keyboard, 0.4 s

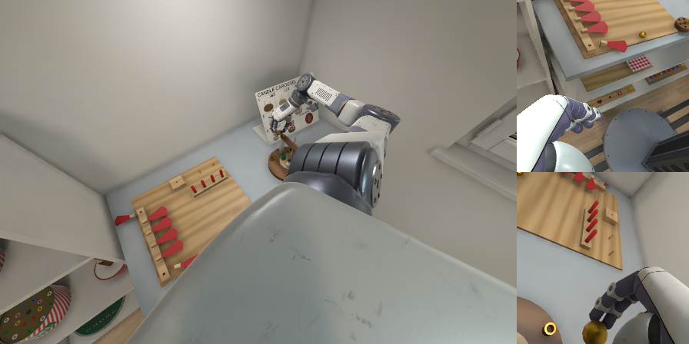R 101 556 628, -1 100 1, -96 0 -29, 21, tips 15 26 124, 24 62 125, 6 63 125, -10 43 56, -22 41 51. L -262 516 -301, 68 74 1, 41 -37 -83, 96, tips 15 12 123, 21 -106 124, 4 -106 125, -13 -107 122, -28 -104 102. Base. Head -58 55. Camera 1522, 0 82 57, 100 0 0

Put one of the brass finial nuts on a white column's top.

R> d17 r2 w16 q1 x15
